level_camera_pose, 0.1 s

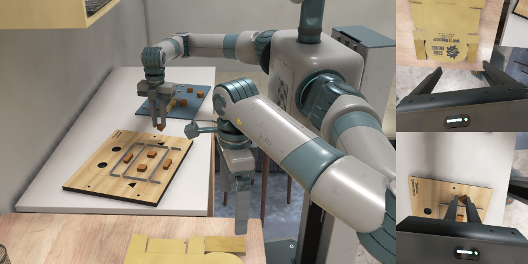R -162 673 1234, 0 100 1, 96 0 -28, 23. L 62 554 632, 0 100 0, -16 0 99, 128. Base. Camera 761, -1 50 87, 100 3 0
R460668559500600501596500472023 L516639408500600500484500599128 B500500500

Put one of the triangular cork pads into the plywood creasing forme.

R460673552500600500596500473000
